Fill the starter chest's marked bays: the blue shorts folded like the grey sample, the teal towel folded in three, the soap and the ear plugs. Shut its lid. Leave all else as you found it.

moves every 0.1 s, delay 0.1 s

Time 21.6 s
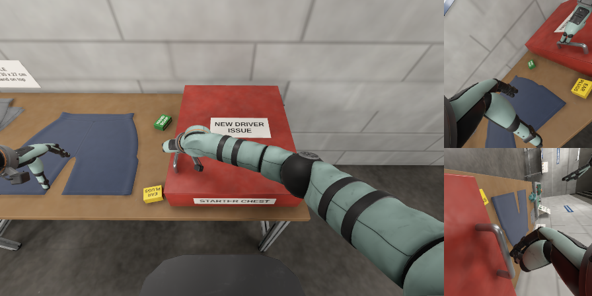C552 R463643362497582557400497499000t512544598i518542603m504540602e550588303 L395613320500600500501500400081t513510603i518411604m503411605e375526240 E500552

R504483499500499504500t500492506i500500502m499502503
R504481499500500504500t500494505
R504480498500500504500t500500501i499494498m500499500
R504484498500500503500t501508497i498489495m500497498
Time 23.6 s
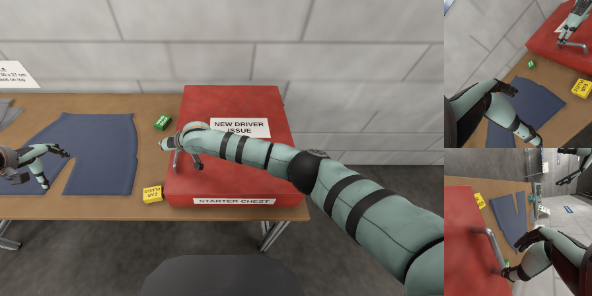C552 R463638360499582558400499499044t513511605i518567606m503568605e551587304 L395613320500600500501500400081t513510603i518411604m503411605e374526240 E500552

hold
R501500499
R501507501
R501514503
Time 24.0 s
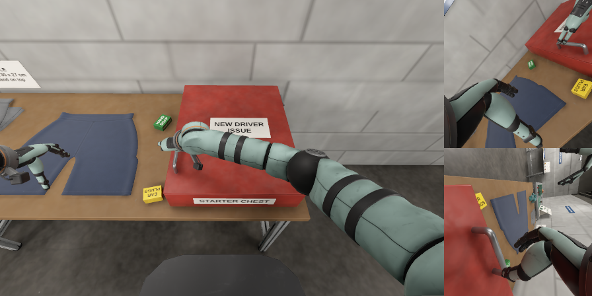C552 R463639360499582557400500499044t513511605i518567606m503568605e550588304 L395613320500600500501500400081t513510603i518411604m503411605e374526240 E500552

R500517504
R500518504
R500518504e484497497
R500516504e483494498
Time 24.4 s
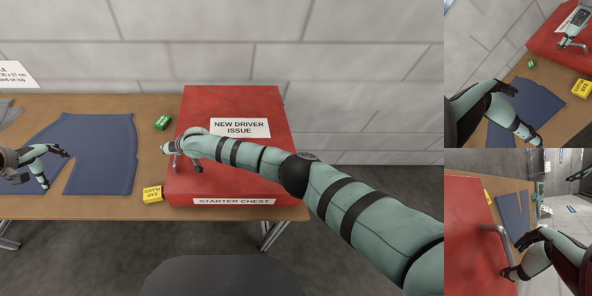C552 R462648362499582557400500499044t513511605i518567606m503568605e544588302 L395613320500600500501500400081t513510603i518411604m503411605e374526240 E500552

R501508502e489495499
hold
hold
hold
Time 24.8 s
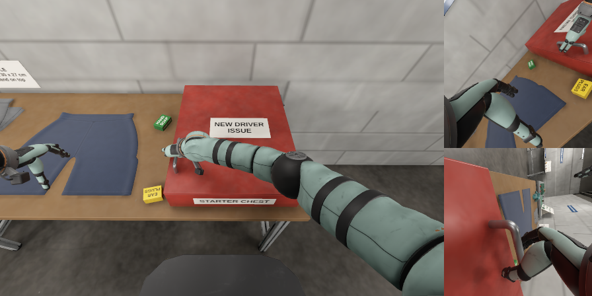C552 R462651363499582557400500499044t513511605i518567606m503568605e542587302 L395613320500600500501500400081t513510603i518411604m503411605e374526240 E500552

hold
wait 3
Rt500505500i500495500m500495501
hold
Rt500505500i500495500m500495500
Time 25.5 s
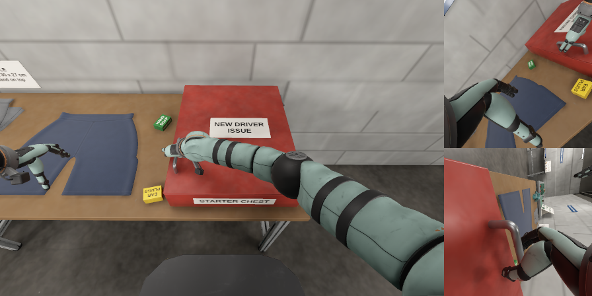C552 R462651363499582557400500499037t513514605i518564606m503564606e542587302 L395613320500600500501500400081t513510603i518411604m503411605e374526240 E500552

Rt500505500i500494500m500494500
Rt500505500i500494500m500494500
Rt500505500i500494500m500494500
Rt500505500i500494500m500494500
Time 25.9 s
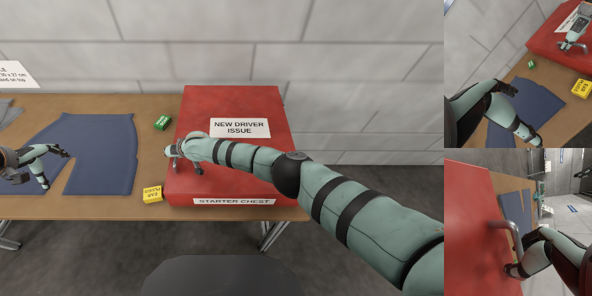C552 R462651363499582557400500499027t513519605i518558606m503558606e542587302 L395613320500600500501500400081t513510603i518411604m503411605e374526240 E500552

Rt500506500i500494500m500494500
Rt500506500i500494500m500494500
Rt500506500i500493500m500494500
Rt500506499i500493499m500494499
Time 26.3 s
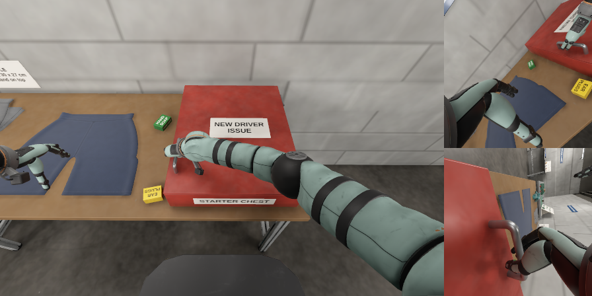C552 R462651363499582557400500499012t513526605i518550606m503550606e542587302 L395613320500600500501500400081t513510603i518411604m503411605e374526240 E500552

Rt500506499i500493499m500494499
Rt500506500i500494500m500494500
Rm500499500
Rt500504500m500501500
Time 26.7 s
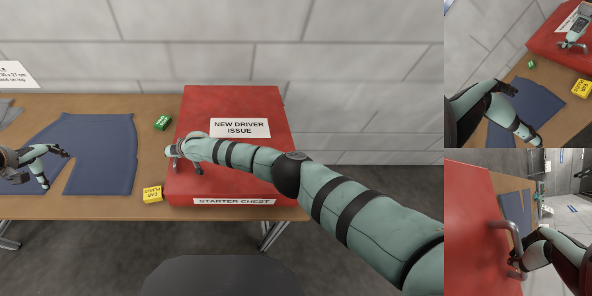C552 R462651363499582557400500499000t513532605i518544606m503545606e542587302 L395613320500600500501500400081t513510603i518411604m503411605e374526240 E500552

Rt500502499m500498499
Rt501515494i499487495m500492497
Rt503528484i497478488m501487494
R502497498t505535477i496472483m501485492
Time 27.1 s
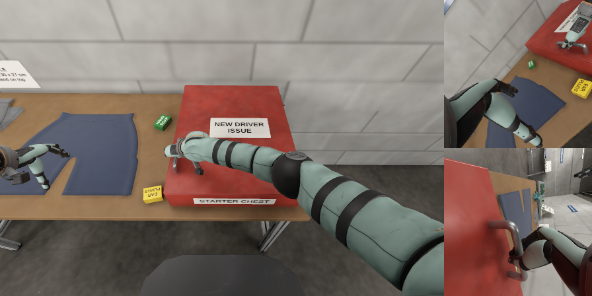C552 R462652363500582557400500499000t513536603i519542605m504543605e542587302 L395613320500600500501500400081t513510603i518411604m503411605e374526240 E500552

hold
Rt505531480m499489493
R501494498
R501492498500500501500t506530480
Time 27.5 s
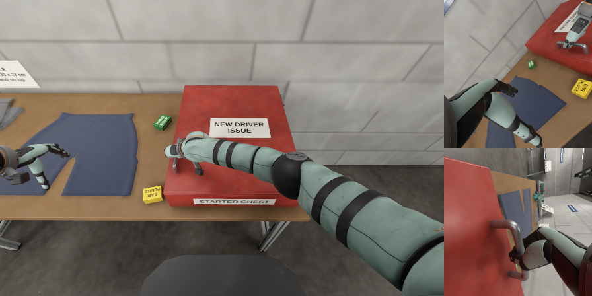C552 R462652363500582557400500499000t512538602i518541605m504541604e542587301 L395613320500600500501500400081t513510603i518411604m503411605e374526240 E500552

R501491498t507531480e503495504
R502490498500500501500e505493506
R502489498500500502500m501489492e506495506
R502488498500500502500m501488492
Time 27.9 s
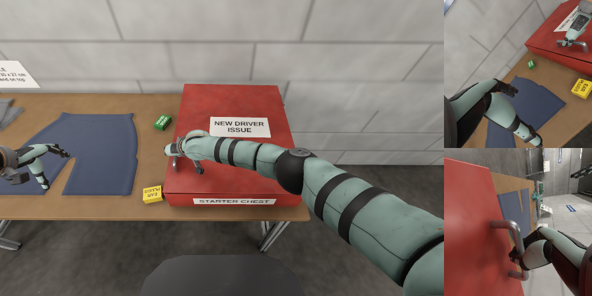C552 R463649363498582557400498499000t512538602i518541605m504541604e545585303 L395613320500600500501500400081t513510603i518411604m503411605e374526239 E500552

R502487498500500502500
R502486498501500502500
R502487498501499502500
R502487498500500502500t507530480
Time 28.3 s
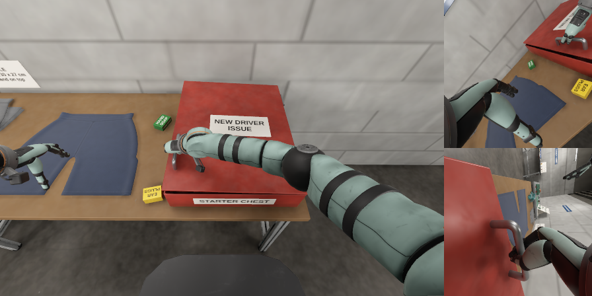C552 R463645363495582557400495499000t512538602i518541605m503541604e548585305 L395613320500600500501500400081t513510603i518411604m503411605e374526239 E500552

R502487498500500502500
R503487498500500502500
R502489498500500502500
hold
